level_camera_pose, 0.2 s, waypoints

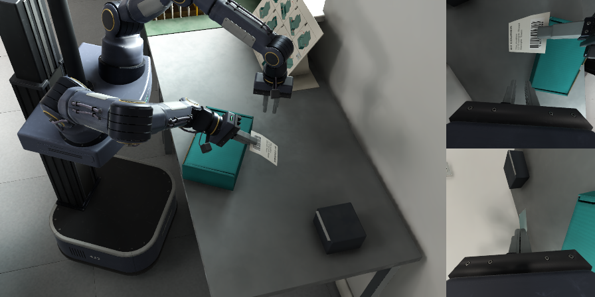R 137 1104 927, 89 46 -6, -45 89 9, 0. L 192 1061 1026, 2 100 0, -99 2 15, 18. Base. Camera 2037, 3 78 63, 100 -4 0
R534776482589546494455589509000 L548765507502600500401502515018 B500500500

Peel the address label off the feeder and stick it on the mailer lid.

R528776492586549488452587508000 L548765507502600500401503515018
